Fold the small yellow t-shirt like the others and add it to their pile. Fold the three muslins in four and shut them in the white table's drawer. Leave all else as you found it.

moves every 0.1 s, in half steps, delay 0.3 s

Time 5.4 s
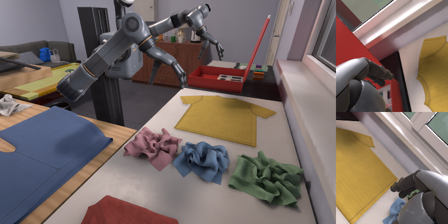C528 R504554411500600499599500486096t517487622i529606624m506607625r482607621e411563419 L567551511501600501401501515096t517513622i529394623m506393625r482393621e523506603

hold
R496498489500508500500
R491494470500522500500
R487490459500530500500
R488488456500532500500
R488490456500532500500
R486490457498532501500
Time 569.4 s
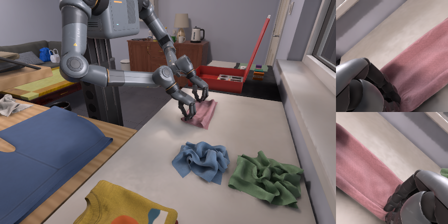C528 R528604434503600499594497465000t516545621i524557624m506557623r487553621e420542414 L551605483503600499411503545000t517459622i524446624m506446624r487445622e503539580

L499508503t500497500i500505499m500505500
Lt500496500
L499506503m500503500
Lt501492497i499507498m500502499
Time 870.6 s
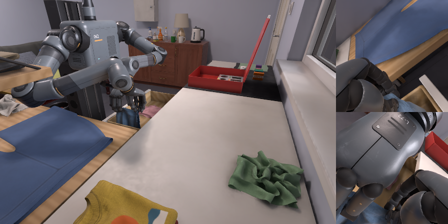C528 R467598438500600500540500592000t518548619i525560624m506556624r487553621e373566411 L447602447500600500540500591000t517453620i525438625m506440623r487444621e491557552

R502508508 L505506509
R503506510 L502506508
R505506509 L502506508
R504508507 L502506508
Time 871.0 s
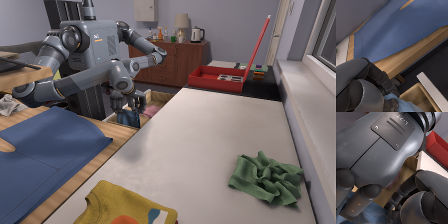C528 R468600439500600500540500592000t518548619i525560624m506556624r487553621e374566411 L447604449500600500540500591000t517453620i525438625m506440623r487444621e491558554

R502508508 L502506508
R502506508 L502508508
R502506508 L502508508
R502508508 L504506507
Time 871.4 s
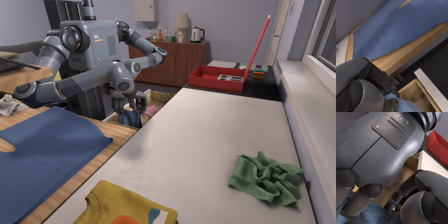C528 R468602441500600500540500592000t518548619i525560624m506556624r487553621e375567411 L448605450500600500540500591000t517453620i525438625m506440623r487444621e491559555

R502508508 L504506507
R505506509 L502508508
R505506509 L502508508
R502508508 L504506507
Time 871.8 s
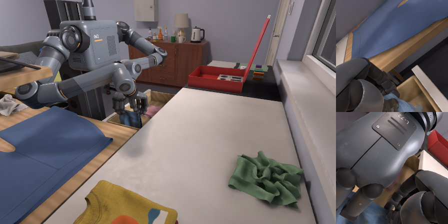C528 R469603443500600500540500592000t518548619i525560624m506556624r487553621e375568412 L449607452500600500540500591000t517453620i525438625m506440623r487444621e491559557

R502508508 L504506507
R502506508 L502506508
R502506508 L502506508
R503508510 L502506508
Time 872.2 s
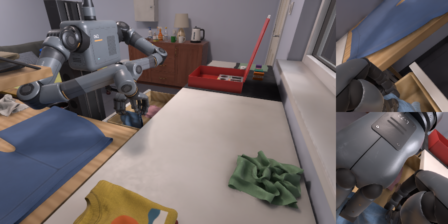C528 R470605445500600500540500592000t518548619i525560624m506556624r487553621e376569413 L449608453500600500540500591000t517453620i525438625m506440623r487444621e492560559

R505508509 L502508508
R504506507 L504508507
R502506508 L504506507
R502508508 L502506508
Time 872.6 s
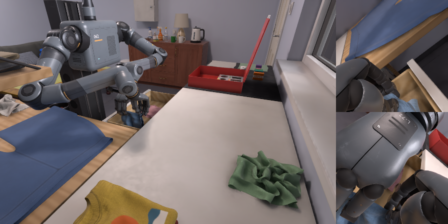C528 R471607446500600500540500591000t518548619i525560624m506556624r487553621e377570413 L450610455500600500540500591000t517453620i525438625m506440623r487444621e492560561

R502508508 L502508508
R502506508 L502508508
R502506508 L502506508
R503508510 L502506508
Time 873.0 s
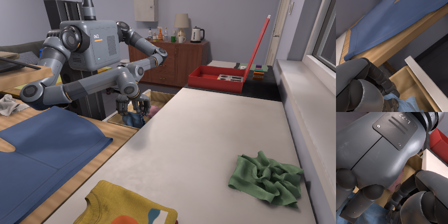C528 R471609448500600500540500591000t518548619i525560624m506556624r487553621e377571414 L451611457500600500540500591000t517453620i525438625m506440623r487444621e492561563

R505508509 L504508507
R504508507 L504508507
R502506508 L502506508
R502506508 L502506508
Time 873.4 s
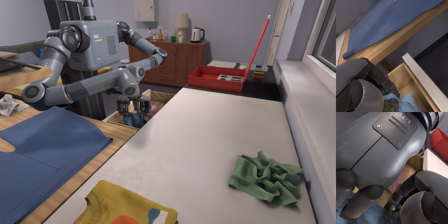C528 R472610450500600500540500591000t518548619i525560624m506556624r487553621e378572414 L451613458500600500540500591000t517453620i525438625m506440623r487444621e491561565

R502506508 L502506508
R504508507 L504506507
R505508509 L504506507
R503506510 L502506508
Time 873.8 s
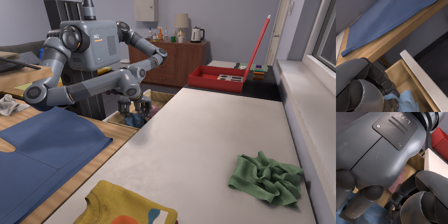C528 R473612451500600500540500591000t518548619i525560624m506556624r487553621e379572415 L452615460500600500540500591000t517453620i525438625m506440623r487444621e491562566

R502506508 L502506508
R502506508 L502506508e502496508
R502506508 L502506508e502496508
R502506508 L504506507e501500509
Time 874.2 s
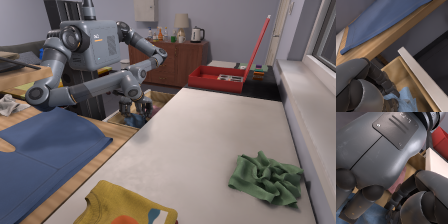C528 R474613453500600500540500591000t518548619i525560624m506556624r487553621e380573416 L453616462500600500540500591000t517453620i525438625m506440623r487444621e491562568

R503508510 L504506507e501502509
R503508510 L502506508e501500509
R504506507 L502506508e499500510
R504506507 L502506508e500500507
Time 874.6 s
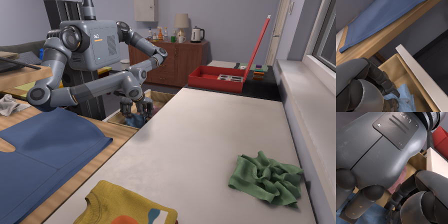C528 R474615455500600500541500591000t518548619i525560624m506556624r487553621e381574416 L454617463500600500540500591000t517453620i525438625m506440623r487444621e492562570

R502508508 L504508507e501502509
R502508508 L504506507e501502509
R502506508 L502506508e499500510
R503506510 L502506508e498500508
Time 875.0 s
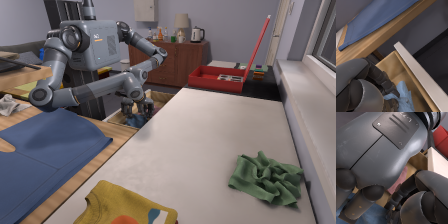C528 R475617457500600500540500591000t518548619i525560624m506556624r487553621e382575417 L454619465500600500540500591000t517453620i525438625m506440623r487444621e492562571

R503506510 L504506507e500500507
R504508507 L504506507e500500507
R504508507 L501506506e501500509
R502506508 L501506506e500500507
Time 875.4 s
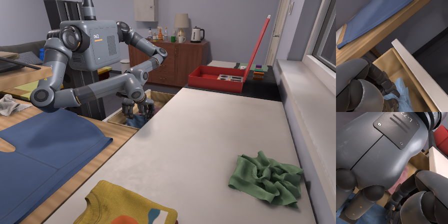C528 R476618458500600500541500591000t518548619i525560624m506556624r487553621e383576418 L455620467500600500541500591000t517453620i525438625m506440623r487444621e491562573

R502506508 L502506508e499502510
R502506508 L502506508e499500510
R503508510 L502506508e499500510
R505508509 L504506507e501500509
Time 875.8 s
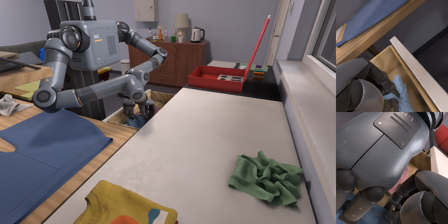C528 R477620460500600500541500591000t518548619i525560624m506556624r487553621e383577419 L456622468500600500540500591000t517453620i525438625m506440623r487444621e491562575

R504506507 L504508507e501500509
R502506508 L502506508e501500509
R502506508 L502506508e499500510
R503506510 L502504508e499500510
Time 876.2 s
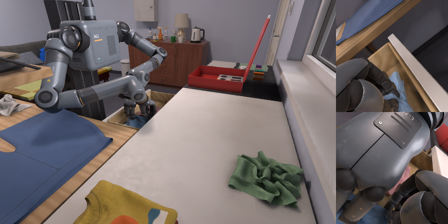C528 R478622462500600500541500591000t518548619i525560624m506556624r487553621e385578420 L457623470500600500540500591000t517453620i525438625m506440623r487444621e491562576

R503506510 L502504508e499498510
R503506510 L502506508e501498509
R503506510 L502506508e501500509
R503506510 L502504508e499500510
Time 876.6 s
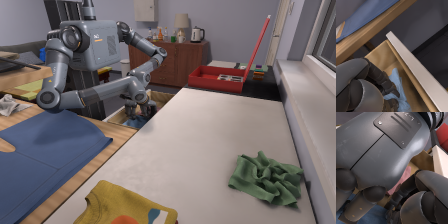C528 R478623464500600500541500591000t518548619i525560624m506556624r487553621e385578421 L457624471500600500541500591000t517453620i525438625m506440623r487444621e491562578

R504506507 L504504507e499498510
R504506507 L505506509e499498510
R503506510 L503506510e499500510
R503504510 L502504508e501500509
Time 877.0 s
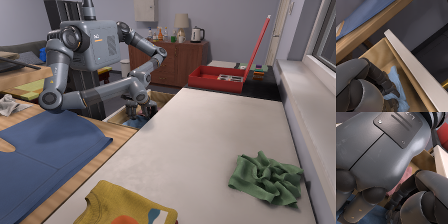C528 R479624466500600500541500591000t518548619i525560624m506556624r487553621e386579421 L458625473500600500541500591000t517453620i525438625m506440623r487444621e491562580

R503504510 L504504507e501498509
R503506510 L504504507e501498509
R503506510 L502506508e499498510
R502506508 L502506508e499498510
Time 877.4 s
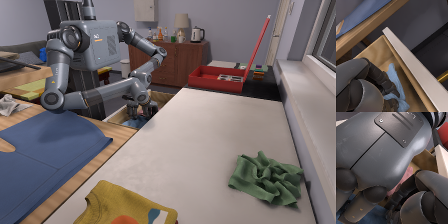C528 R480626467500600500541500591000t518548619i525560624m506556624r487553621e387580422 L459627475500600500541500591000t517453620i525438625m506440623r487444621e491562582

R504506507 L503504510e499498510
R505506509 L503504510e499500510
R503506510 L504504507e501500509
R503506510 L502506508e500498507
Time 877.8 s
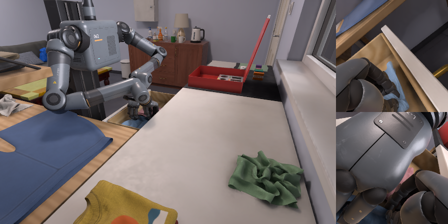C528 R481627469500600500541500591000t518548619i525560624m506556624r487553621e388581423 L460628477500600500540500591000t517453620i525438625m506440623r487444621e490561583

R503506510 L502506508e498500508
R502504508 L501504506e500498507
Le500498504
hold
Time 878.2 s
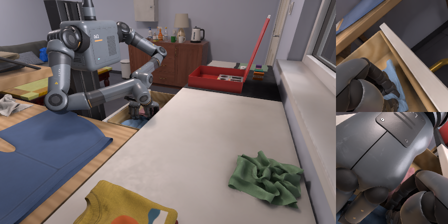C528 R482628471500600500541500591000t518548619i525560624m506556624r487553621e390582424 L460629479500600500541500591000t517453620i525438625m506440623r487444621e490561585

L500500500
hold
hold
R501500502 L501500502
R503500505 L501500506
